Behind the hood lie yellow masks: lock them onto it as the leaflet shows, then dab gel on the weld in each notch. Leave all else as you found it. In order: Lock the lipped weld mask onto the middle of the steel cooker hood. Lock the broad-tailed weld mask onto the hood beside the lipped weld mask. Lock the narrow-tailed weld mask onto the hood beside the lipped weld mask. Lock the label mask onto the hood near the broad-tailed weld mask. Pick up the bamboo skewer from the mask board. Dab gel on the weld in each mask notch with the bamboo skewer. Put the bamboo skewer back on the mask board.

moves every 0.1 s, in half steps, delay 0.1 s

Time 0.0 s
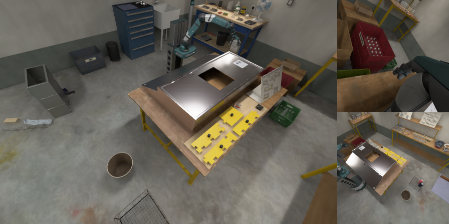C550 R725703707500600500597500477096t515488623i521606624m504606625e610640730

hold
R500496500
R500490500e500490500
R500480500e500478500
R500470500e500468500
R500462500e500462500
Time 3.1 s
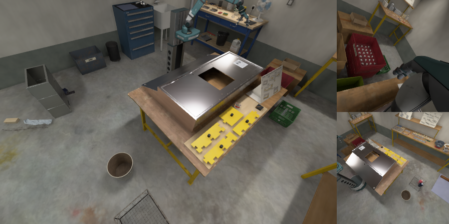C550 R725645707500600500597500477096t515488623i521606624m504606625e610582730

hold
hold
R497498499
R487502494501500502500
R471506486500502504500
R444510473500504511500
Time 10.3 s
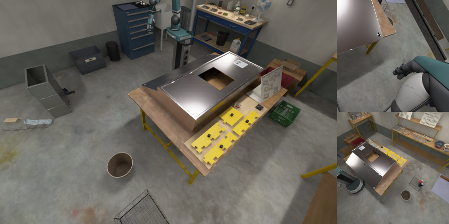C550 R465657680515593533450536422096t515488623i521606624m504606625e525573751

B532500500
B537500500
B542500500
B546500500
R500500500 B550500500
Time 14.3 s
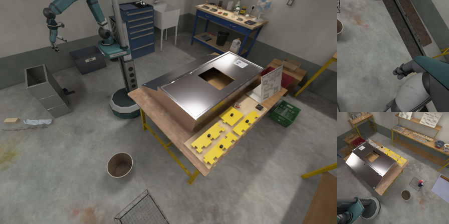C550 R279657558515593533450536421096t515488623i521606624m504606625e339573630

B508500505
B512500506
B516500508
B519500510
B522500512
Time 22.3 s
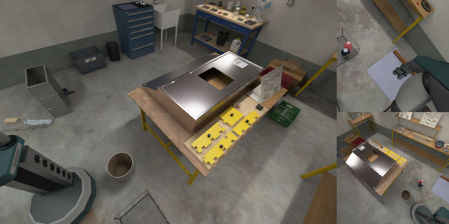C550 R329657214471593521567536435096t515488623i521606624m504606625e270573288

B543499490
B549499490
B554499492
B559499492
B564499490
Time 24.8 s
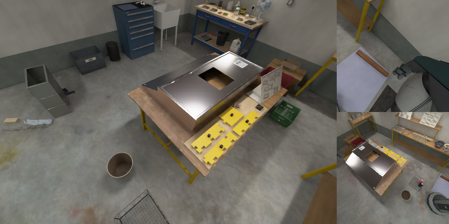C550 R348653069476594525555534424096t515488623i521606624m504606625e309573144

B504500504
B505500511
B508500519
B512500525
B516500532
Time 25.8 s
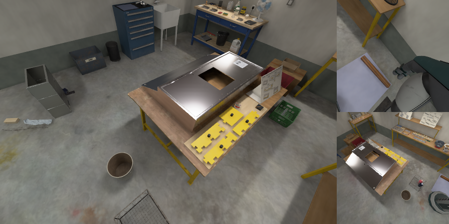C550 R378657062470593520568536436096t515488623i521606624m504606625e322575124

B537502567
B539502570
B541502574
R497498488 B544503579
B546503582
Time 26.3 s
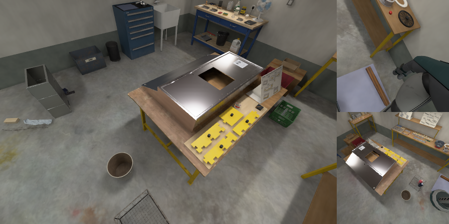C550 R409657066465593512582536456096t515488623i521606624m504606625e339575112

R499500487502498499500 B546503584
B547503587
B551505594
R504500483 B549504589
B548504587
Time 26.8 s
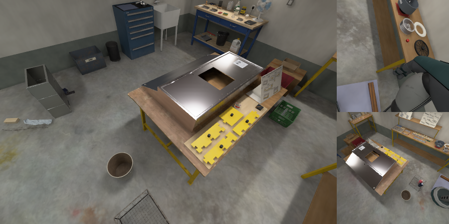C550 R445657082463593500592536484096t515488623i521606624m504606625e364575104

B547504586
B546504585
B545504583
B544503580
B550504588
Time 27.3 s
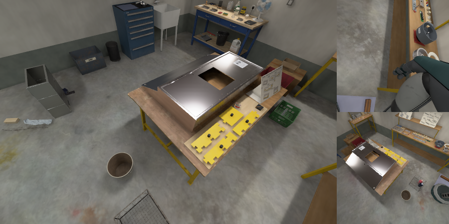C550 R479658110463592488592538511096t515488623i521606624m504606625e387575104

B545503575
B540502567
B537502560
B536501557
R494480384 B533501551
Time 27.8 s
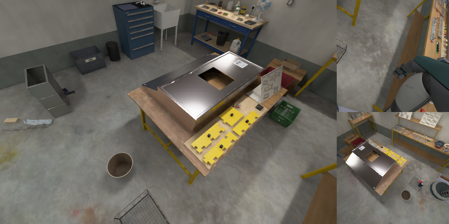C550 R494660148468591475586539533096t515488623i521606624m504606625e402573108

B527501550
B521501547
B518502541
B518501534
B516501525
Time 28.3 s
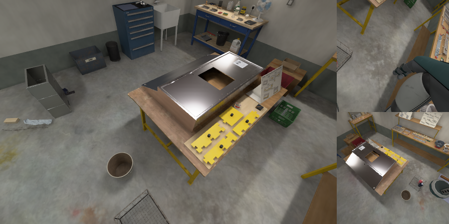C550 R499657154473593474579537549096t515488623i521606624m504606625e409572110

B509501516
R491498484504500500500 B503501508
hold
hold
hold
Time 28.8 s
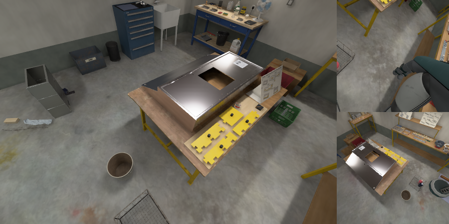C550 R501659167473592471577538551096t515488623i521606624m504606625e411572111

R497480417
hold
hold
hold
hold
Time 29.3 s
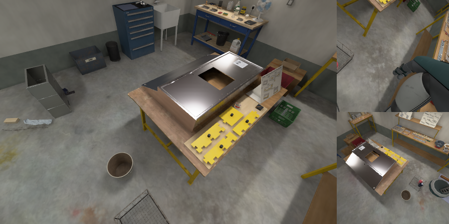C550 R498657163475593472578536551096t515488623i521606624m504606625e406572109

hold
hold
R515498429510498503500 B503500498
B514500493
R513496430 B530500485
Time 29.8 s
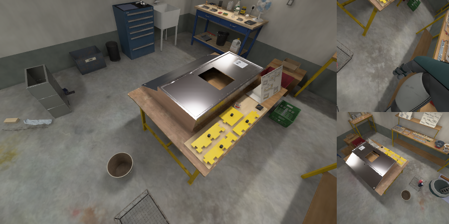C550 R500658165475593472579536550096t515488623i521606624m504606625e407572109

B544499477
B550499473
B548499476
B540499478
B527499485
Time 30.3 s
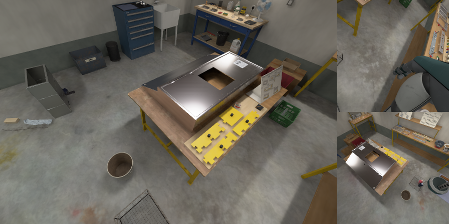C550 R530657145471594480581535547096t515488623i521606624m504606625e429572111

B513500494
B512500502
B524500508
B539500510
B550500511
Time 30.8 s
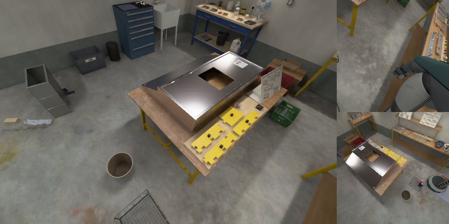C550 R540657150472594479581535546096t515488623i521606624m504606625e442572112

B555500513
B553500513
B545500511
R491496504499500498500 B532500508
B517500505
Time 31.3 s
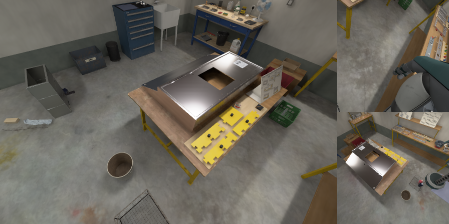C550 R567658158472593478579536550096t515488623i521606624m504606625e469572116

B510500502
B518500500
B533500500
B547500499
B553500499
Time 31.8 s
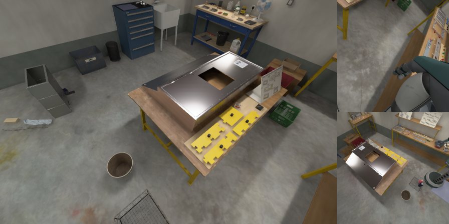C550 R577657162473594477579535550096t515488623i521606624m504606625e480572118

B553500498
B546500498
B535500500
B521500500
B509500504
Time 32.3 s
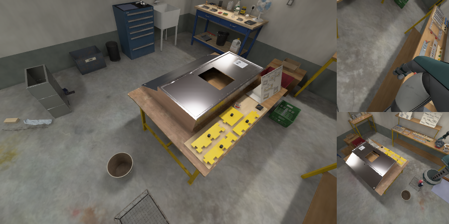C550 R599657171474593474580536548096t515488623i521606624m504606625e509572123

B506500513
B511500528
R498500486 B518500542
B523501554
B527502564
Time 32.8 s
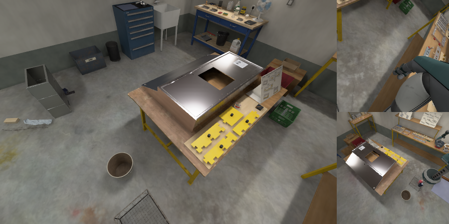C550 R604658176475593474575536556096t515488623i521606624m504606625e514572125

R497496510 B529502570
B531502572
B534502573
B535502573
B531502569
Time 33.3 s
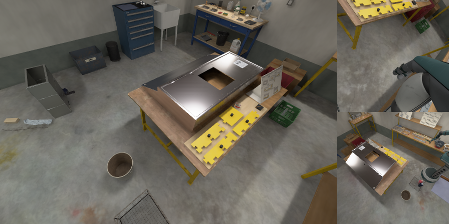C550 R602658209482593468556536574096t515488623i521606624m504606625e533573140

R486494497 B526502561
B521501550
B517501538
B511501525
R497498499 B505501512
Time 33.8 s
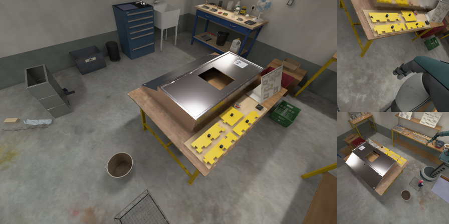C550 R593657230489593466541535584096t515488623i521606624m504606625e541573151

B504501503
R503500497 B509501502
B517501503
B525501503
B533500502
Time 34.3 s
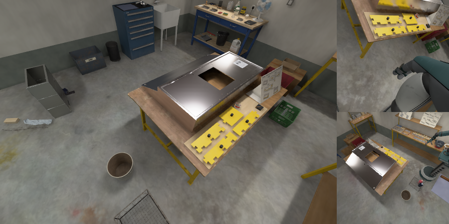C550 R594657235490593466539535585096t515488623i521606624m504606625e544573155

B539500503
B545500506
B551501508
B557501509
B561501510
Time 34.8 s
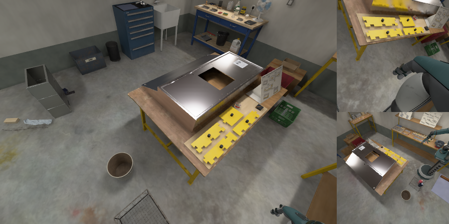C550 R610657252491593466537535586096t515488623i521606624m504606625e560573170

B564501510
B568501510
B570501510
R501500502 B572501511
B572501511
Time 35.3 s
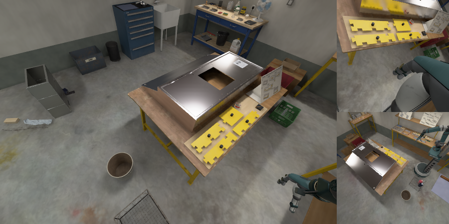C550 R632657280493593465533535587096t515488623i521606624m504606625e585573195

B572500511
B572500511
B570501513
B567501513
B564500510
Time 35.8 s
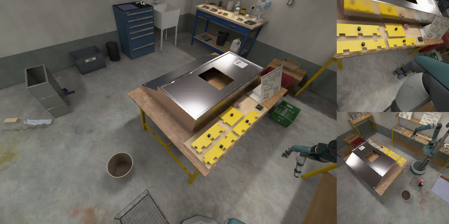C550 R653658311494593465529536589096t515488623i521606624m504606625e610573223

B560500509
B554500510
B549500510
B543500508
B537500507
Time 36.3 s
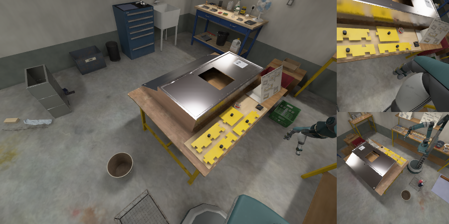C550 R669657335495593464526535590096t515488623i521606624m504606625e630573247

B531500506
B524500505
B516500503
B507500502
B505500500
